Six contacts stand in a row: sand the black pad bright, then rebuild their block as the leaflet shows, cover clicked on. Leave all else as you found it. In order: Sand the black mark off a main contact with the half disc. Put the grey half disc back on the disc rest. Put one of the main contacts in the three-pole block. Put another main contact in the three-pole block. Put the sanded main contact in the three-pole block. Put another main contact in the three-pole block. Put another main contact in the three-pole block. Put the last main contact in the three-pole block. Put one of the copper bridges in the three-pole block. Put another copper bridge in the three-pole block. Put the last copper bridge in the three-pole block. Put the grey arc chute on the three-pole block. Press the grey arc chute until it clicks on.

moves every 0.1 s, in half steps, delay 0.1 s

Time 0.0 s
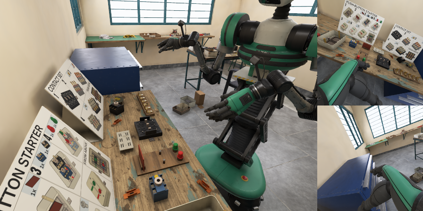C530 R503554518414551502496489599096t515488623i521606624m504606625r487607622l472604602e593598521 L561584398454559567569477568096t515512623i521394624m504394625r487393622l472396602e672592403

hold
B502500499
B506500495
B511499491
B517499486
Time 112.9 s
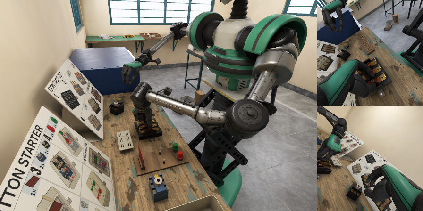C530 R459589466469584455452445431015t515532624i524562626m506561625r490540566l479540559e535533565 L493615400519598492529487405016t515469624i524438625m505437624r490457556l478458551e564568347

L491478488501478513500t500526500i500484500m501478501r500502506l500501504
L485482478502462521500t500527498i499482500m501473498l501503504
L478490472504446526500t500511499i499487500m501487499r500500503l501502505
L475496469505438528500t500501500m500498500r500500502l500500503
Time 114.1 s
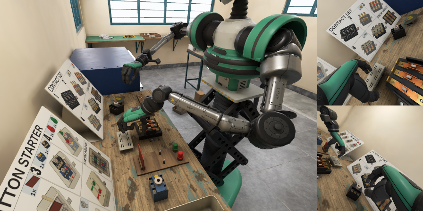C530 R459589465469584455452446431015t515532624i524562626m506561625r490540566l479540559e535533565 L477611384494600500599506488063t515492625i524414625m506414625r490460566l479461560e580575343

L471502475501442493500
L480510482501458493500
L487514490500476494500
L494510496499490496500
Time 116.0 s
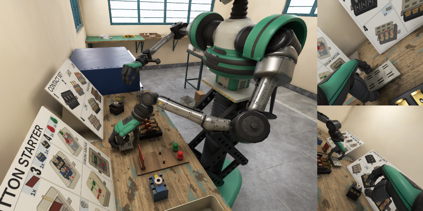C530 R459589465469584455452446431015t515532624i524562626m506561625r490540566l479540559e535533565 L470622379501600500595499531059t515491625i524417625m506416625r490460566l479461560e572579352

L500504500t500496500i500505500m500505500
Lt500501500i500501500m500505500
Lt500497500i500501500m500501500
Lt500490499i500504500m500503499r500500498l500500498
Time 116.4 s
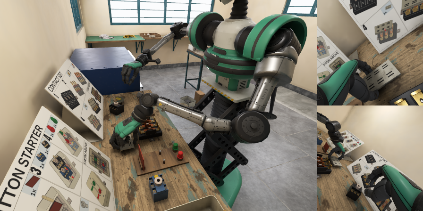C530 R459589465469584455452446431015t515532624i524562626m506561625r490540566l479540559e535533565 L470622379500600500595500531053t515489625i524420625m506421625r490460566l479461560e572580353

Lt501482498i499507499m500506498r500500497
L500496500t501482498i499508499m500507498l501500497
L500476500501500502500t501481497i499510498m500509498r500500497
L502452506500500504500i499510499r500500497l501499497
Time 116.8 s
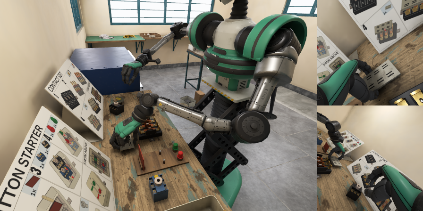C530 R459589465469584455452446431015t515532624i524562626m506561625r490540566l479540559e535533565 L470622379501600500595500531051t515487624i523421625m506421625r490460563l479461558e572580352

L513428523500500511500
L530418542500500517500r500500497l500500498
L559440560l500500498e524504490
L580472569r500499497l500500498
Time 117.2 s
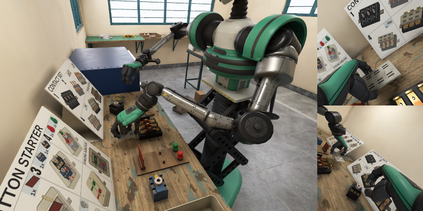C530 R459590465469584455452446431015t515532624i524562626m506561625r490540566l479540559e535533565 L473609383493600500595507531051t515487624i523421625m506421625r490460560l479460555e574579351

L586496569499500492500
L575506565498498486500l500499498
L551518546498500484500
L528526527499500487500r500499499
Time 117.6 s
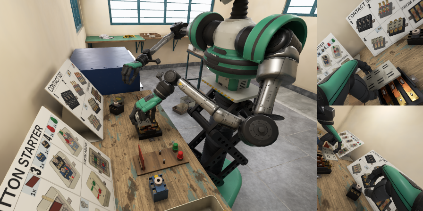C530 R459589465469584455452445431015t515532624i524562626m506561625r490540566l479540559e535533565 L489606397495600499595505532051t515487624i523421625m506421625r490459558l479460553e578582352

L512518513
L504506505500500496500
Li500510499r499499499l500499499
L500500500
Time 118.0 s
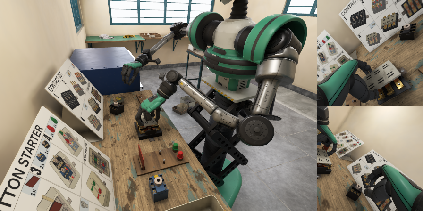C530 R459589465469584455452446431015t515532624i524562626m506561625r490540566l479540559e535533565 L493609401501600499595499532051t515487624i523421625m506421625r490458557l478459552e578583354

hold
hold
hold
L500512500507502506500
L500522500510504509500
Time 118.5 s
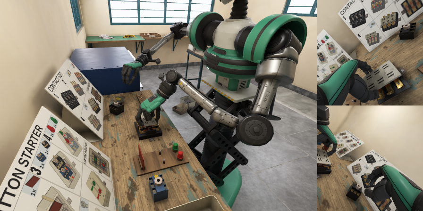C530 R459589465469584455452446431015t515532624i524562626m506561625r490540566l479540559e535533565 L493609401502600499595499532051t515487624i524421626m507421625r490458556l478458551e578583354

L502518499
L502504499503502503500
L500500500501500502500
hold
